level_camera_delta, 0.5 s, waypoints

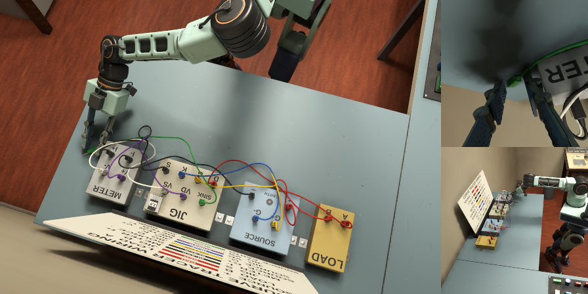R -365 948 302, -38 64 -67, 88 1 -48, 32. Base. Camera 1772, -1 95 30, 100 1 0

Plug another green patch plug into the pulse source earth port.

R502503499501500500469 B500500500
